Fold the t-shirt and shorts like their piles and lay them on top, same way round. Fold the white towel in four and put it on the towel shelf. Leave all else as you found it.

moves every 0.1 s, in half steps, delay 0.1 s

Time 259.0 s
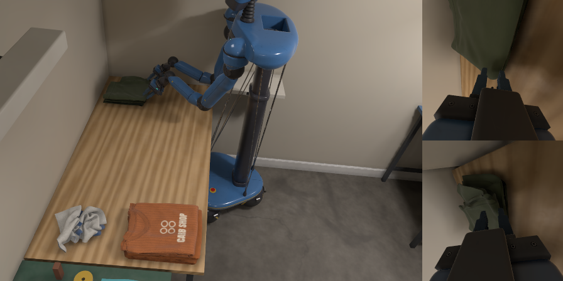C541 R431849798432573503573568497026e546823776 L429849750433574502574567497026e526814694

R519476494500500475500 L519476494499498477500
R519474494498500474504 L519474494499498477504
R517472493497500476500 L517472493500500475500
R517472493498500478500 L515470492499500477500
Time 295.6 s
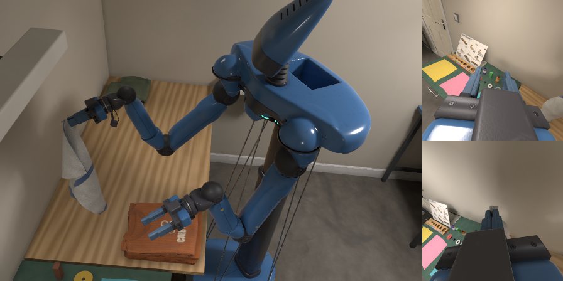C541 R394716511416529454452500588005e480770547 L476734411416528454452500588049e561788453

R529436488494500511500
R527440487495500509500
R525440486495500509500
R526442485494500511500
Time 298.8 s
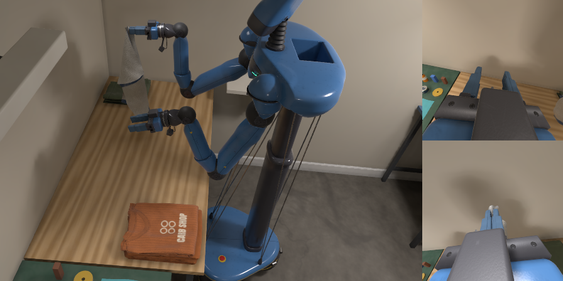C541 R429688652401510502502500600005e501760646 L445734537404528500500500600049e539788530

B498494492
hold
hold
hold
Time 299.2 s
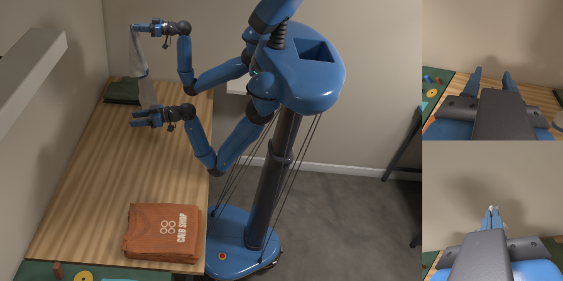C541 R431687657401510504504500600005e505760652 L444734542404528502502500600049e539788536

hold
hold
hold
hold
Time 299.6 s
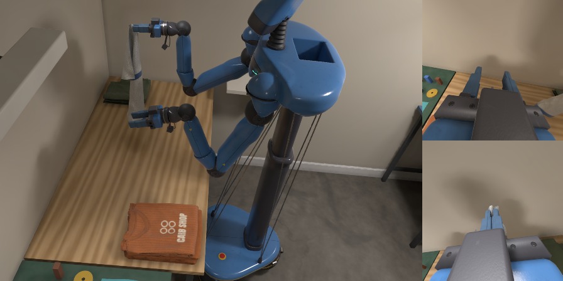C541 R431687657401510504504500600005e505760652 L444734542404528502503500600049e539788535

hold
hold
hold
hold
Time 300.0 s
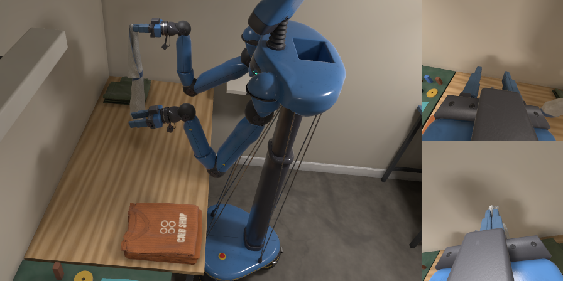C541 R431687657401510504504500600005e505760652 L444734542404528502502500600049e539788535

hold
hold
hold
hold
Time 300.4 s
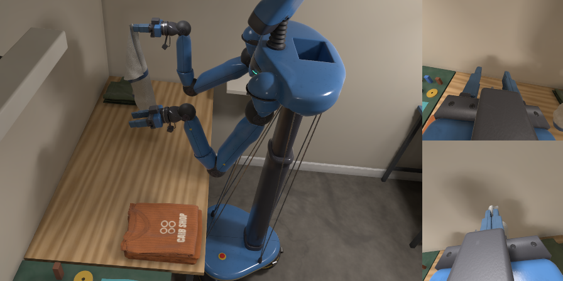C541 R431687657401510504504500600005e505760652 L444734542404528502503500600049e539788535

hold
hold
hold
hold
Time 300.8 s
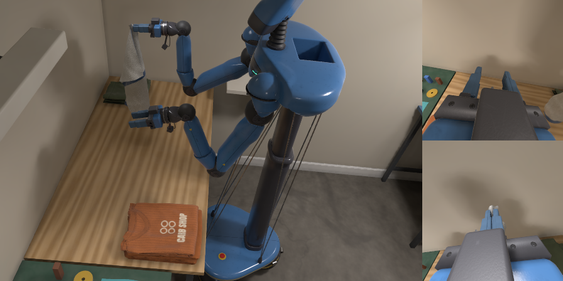C541 R431687657401510504504500600005e505760652 L444734542404528502503500600049e539788535

hold
hold
hold
hold
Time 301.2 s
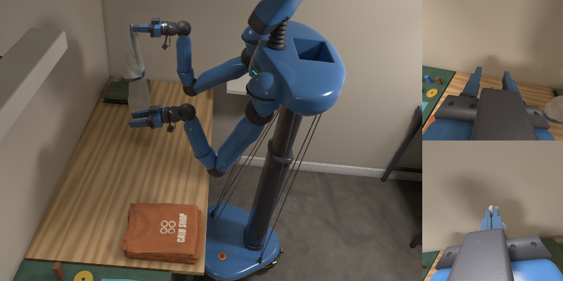C541 R431687657401510504504500600005e505760652 L444734542404528502503500600049e539788535

hold
hold
hold
hold
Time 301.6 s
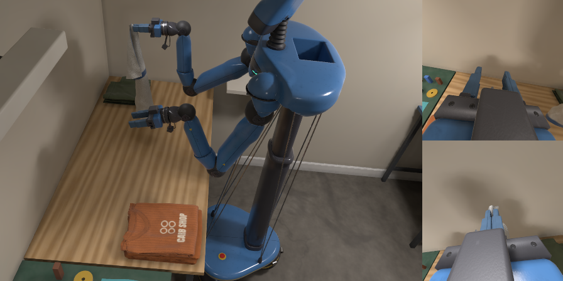C541 R431687657401510504504500600005e505760652 L444734542404528502503500600049e539788535

hold
hold
hold
hold
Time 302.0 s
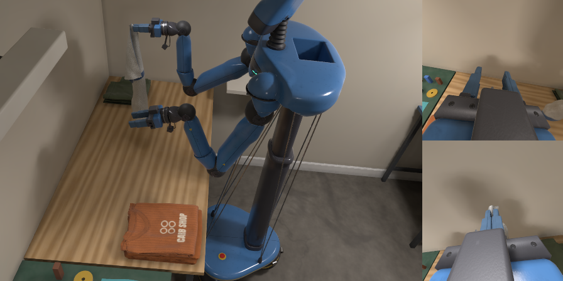C541 R431687657401510504504500600005e505760652 L444734542404528502503500600049e539788535

hold
hold
hold
hold
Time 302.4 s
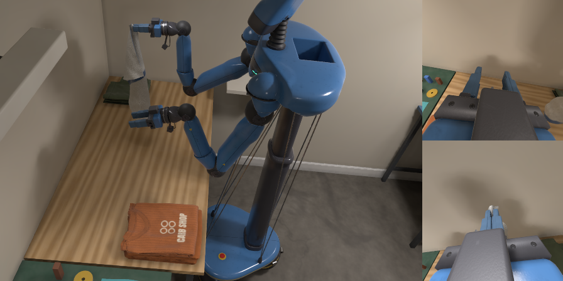C541 R431687657401510504504500600005e505760652 L444734542404528502503500600049e539788535

hold
hold
hold
hold
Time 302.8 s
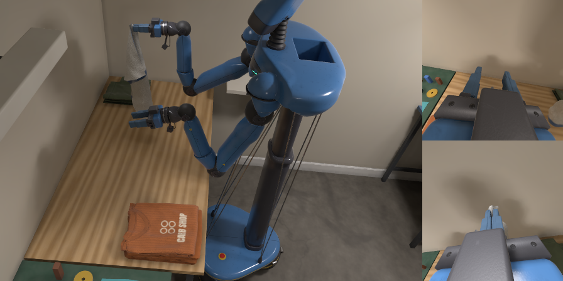C541 R431687657401510504504500600005e505760652 L444734542404528502503500600049e539788535

hold
hold
hold
hold
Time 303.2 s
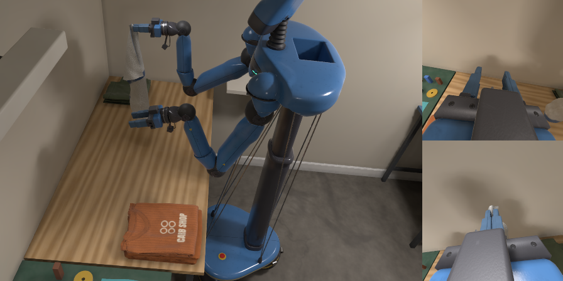C541 R431687657401510504504500600005e505760652 L444734542404528502503500600049e539788535

hold
hold
hold
hold
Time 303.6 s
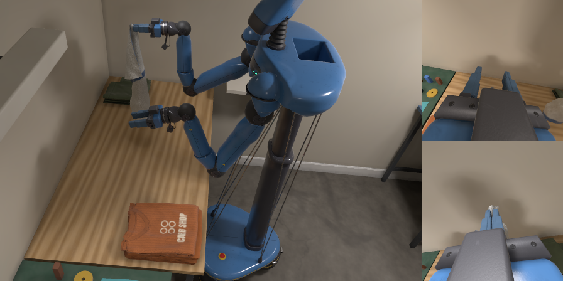C541 R431687657401510504504500600005e505760652 L444734542404528502503500600049e539788535

hold
hold
hold
hold
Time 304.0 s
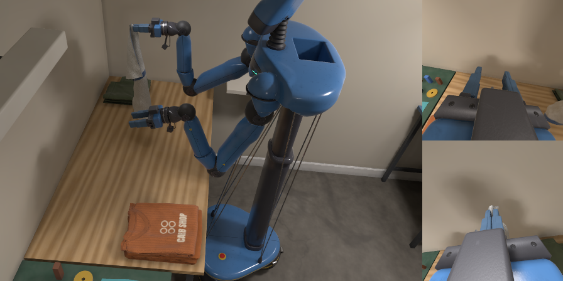C541 R431687657401510504504500600005e505760652 L444734542404528502503500600049e539788535

hold
hold
hold
hold
